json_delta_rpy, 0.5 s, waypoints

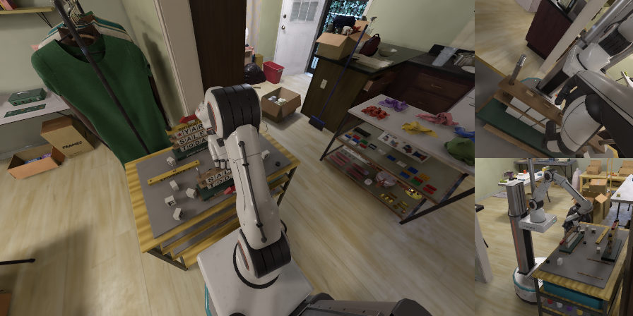R 479 -114 148, -2 2 -100, -100 -1 2, 24, tips 24 34 155, 24 99 156, 9 61 101, -14 57 89, -31 57 79. Base. Head -32 49. Camera 9 115 804, 56 -35 -75, -52 -85 0

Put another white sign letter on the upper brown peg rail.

{"arm": {"position": {"x": 6.2, "y": 19.7, "z": 40.0}, "rotation": {"roll": 0.9, "pitch": 0.0, "yaw": 12.3}, "thumb": {"thumb_x": -0.2, "thumb_y": -0.1, "thumb_z": 0.0}, "index": {"index_x": -0.1, "index_y": 0.5, "index_z": 0.2}, "middle": {"middle_x": 0.0, "middle_y": 1.0, "middle_z": 4.7}, "ring": {"ring_x": 0.0, "ring_y": 0.1, "ring_z": 4.1}, "little": {"little_x": 0.6, "little_y": -0.3, "little_z": 4.3}}, "base": {"forward": 0.0, "left": 0.1, "turn_left": 0.0}}
